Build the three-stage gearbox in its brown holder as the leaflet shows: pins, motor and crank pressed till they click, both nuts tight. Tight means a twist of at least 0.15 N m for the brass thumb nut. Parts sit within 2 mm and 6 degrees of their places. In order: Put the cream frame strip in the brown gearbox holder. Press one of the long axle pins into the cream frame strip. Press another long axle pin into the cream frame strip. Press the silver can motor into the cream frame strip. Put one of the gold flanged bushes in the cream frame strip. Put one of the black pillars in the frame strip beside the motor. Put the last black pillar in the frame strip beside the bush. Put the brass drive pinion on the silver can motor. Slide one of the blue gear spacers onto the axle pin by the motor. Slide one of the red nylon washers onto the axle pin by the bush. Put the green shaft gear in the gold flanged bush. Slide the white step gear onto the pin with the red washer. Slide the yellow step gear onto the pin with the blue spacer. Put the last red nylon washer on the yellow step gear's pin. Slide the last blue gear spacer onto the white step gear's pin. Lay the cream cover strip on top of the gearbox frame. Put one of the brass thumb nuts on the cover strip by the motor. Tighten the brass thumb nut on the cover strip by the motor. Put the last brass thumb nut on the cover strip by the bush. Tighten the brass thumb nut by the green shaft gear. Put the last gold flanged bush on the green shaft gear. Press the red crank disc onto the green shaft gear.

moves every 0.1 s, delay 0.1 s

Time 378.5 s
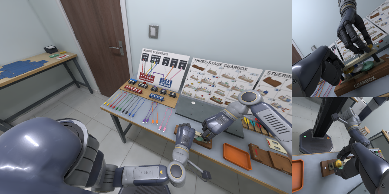C546 R581626302500600500409500459029t515525624i524569626m506569625r490540566l479539559e620585244 L558629312535563569472577443000t521456580i518453624m506457574r490460566l478462560e456639261

hold
Rt500505500i500494500m500496500e502494500
R500500500
Rt500505500
Rt500499500i499494500m500496501
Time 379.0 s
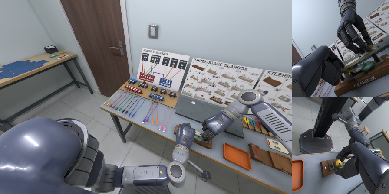C546 R582626302500600500409500459022t515528625i524564626m506565625r490540566l479539559e621583244 L558629312535563569472577443000t521456580i518453624m506457574r490460566l478462560e457639261

Rt500499500i499494500m500496501
Ri500499500m500495500
R500500500500501500500t500503499i500497499m500499499
R500500500500508500500t501508498i499496498m500498498r500500499l500500499
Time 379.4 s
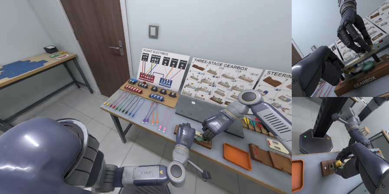C546 R581626302500600500409500459021t515526625i524562626m506562626r490540566l479539559e621583244 L558629313535563569472577443000t521456580i518453624m506457574r490460566l478462560e457639261

R499500500500516500500t501510497i499494498m500497498r500500497l500500497e504503487
R499500500500525500500t501509498l501500497
R499500500500533500500r500500497e507507468
R499500500501542499500r500500497l501501498
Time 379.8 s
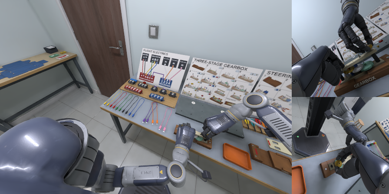C546 R581626302500600500401500487018t514529624i524561626m506562625r490540563l479539557e623585235 L558629313535563569472577443000t521456580i518453624m506457574r490460566l478462560e456639261

R500500500500548499500l500500498
R500499500500550500500m500496499r500500497l500500498e502509456
R500500500500551500500t502509498i499494498r500500497l500500498
R500500500501550500500t502510498i498493498m500495498l500501498 Li501511495
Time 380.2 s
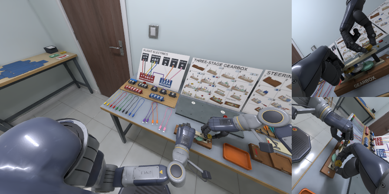C546 R582626302501600499417501555018t514529624i524562626m506563625r490540560l479540554e624589217 L558629313535563569472577443000t521456580i518453624m506457574r490460566l478462560e457639262

R500500500501549500500i498492498r500501497l500501498
R500500500500548500500l500501498e497504486
R500500500500547500500
R500500500500547500500t503511497r499501499l500501499
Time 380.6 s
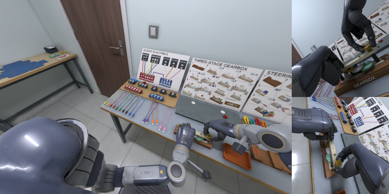C546 R582626302500600499474501597017t515529624i524561626m507562625r491541557l479541552e623591210 L558629313535563569472577443000t521456580i517453624m506457574r490460566l478462560e457639262

R500500499500548500500
R500499500500546499500
R500499500500542499500t502510497r500502499
R500500500500534499500e495505538
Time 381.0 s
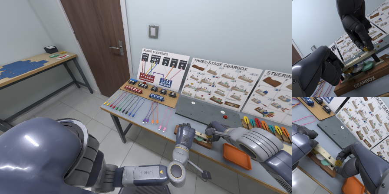C546 R582626302500600500541500591017t515530624i524562626m507562625r490542557l478542551e621596224 L558629313535563569472577443000t521456580i517453624m506457574r490460566l478462560e457639262

R499500499500525500500t502509498i499493498m499496499
R499499499500515500500t502507498i499494498m499497499
hold
hold
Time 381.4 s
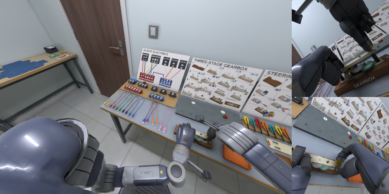C546 R582626302500600500568500573018t515529624i524561626m506562625r490543556l478542551e619597231 L558629312535563569472577443000t521456580i517453624m506457574r490460566l478462560e457639261

hold
R499500500499492500500t501505499i499496499m500498499
R500500500499484500500t500501500i500499500m500499500
R500499499500474500500t500499500i500501500m500501500e508492469
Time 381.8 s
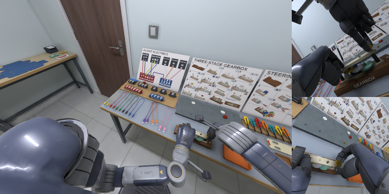C546 R582626302500600499562501578018t516528624i524562626m506562625r490543556l478542551e620596228 L558629312535563569472577443000t521456580i517453624m506457574r490460566l478462560e457639261

R499500500500466500500t499498500i500502500m500503500
R499500500500459500500t499497500i500503500m500504500
R498500500500454500500t499496500i500505500m500506500e506484464
R498499500501453501500t500498500i499507499r500500503l500500503e511465472
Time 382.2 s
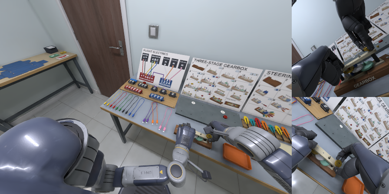C546 R582626302500600499514501599024t516526624i525565626m506565625r490543556l478542551e623591213 L558629313535563569472577443000t521456580i517453624m506457574r490460566l478462560e456639262

R499499500501455501500t500499500i499504499r500498506l500499503e513449485
R500499501501458501500r500498504l501498506e509460497
R500499501501459501500m501501500r500498506l500499503
R499499501501458501500l500500503
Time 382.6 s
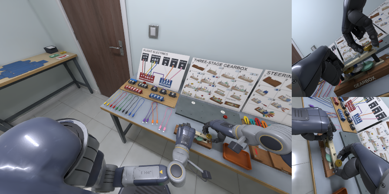C546 R582626302501600499450501587030t515524624i524570625m506569625r490541561l478540556e627577211 L558629313535563569472577443000t521456580i517453624m506457574r490460566l478462560e457639262

R498499500500455501500r500499504l500500502e499510527
R498499500500451500500r500500502
R498499500500449500500e497500545
R498500500500450500500r500500501l500500501
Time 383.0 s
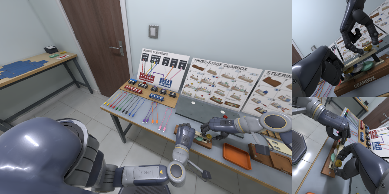C546 R582626302500600500406500535030t515524624i524570625m507569625r490540565l478540558e626580226 L558629313535563569472577443000t521456580i517453624m506457574r490460566l478462560e456640262

R499500500500455500500e493494544
R499499500500461500500
R500499500500471499500l501499501
R500500501500480499500
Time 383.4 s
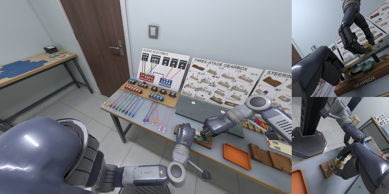C546 R581626302499600500404499472030t515524624i524570625m507569625r490540566l478540559e623578241 L558629312535563569472577443000t521456580i517453624m506457574r490460566l478462560e456639261

R500500500500489499500
Re499496505
hold
hold
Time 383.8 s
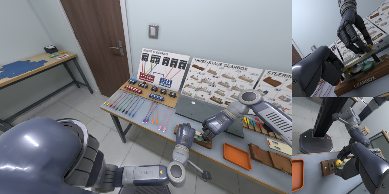C546 R582626302500600500409500459030t515524624i524570625m507569625r490540566l479539560e622577244 L558629312535563569472577443000t521456580i517453624m506457574r490460566l478462560e456639261

hold
Re498510500
Re495522501
Re493525502
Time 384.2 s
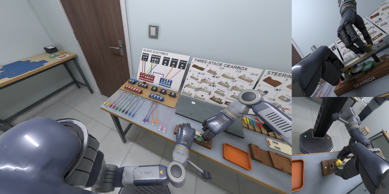C546 R582626302500600500409500459030t515524624i524570625m507569625r490540566l479539560e621581244 L558629312535563569472577443000t521456580i517453624m506457574r490460566l478462560e457640261

Re491525503
Re493518503
hold
hold
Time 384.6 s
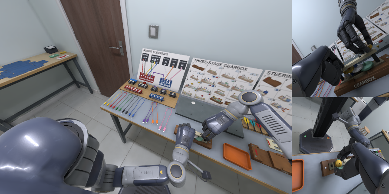C546 R582626302500600500409500459030t515524624i524570625m507569625r490540566l479539560e619589244 L558629312535563569472577443000t521456580i517453624m506457574r490460566l478462560e457640261

hold
hold
Rt500505500i500496500m500496500
hold
Ri500496500m500496500
